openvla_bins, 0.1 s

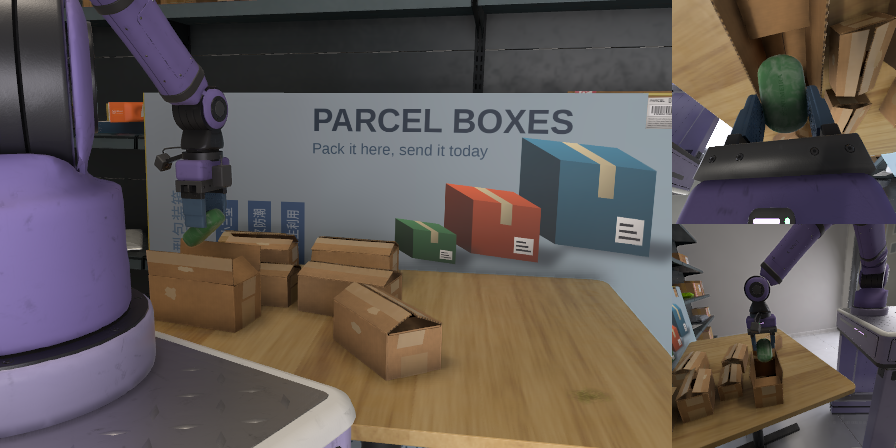R -230 -12 1093, 1 98 18, 37 -17 91, 52. Camera 1135, 0 -98 -19

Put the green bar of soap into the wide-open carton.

129 133 129 129 128 129 113
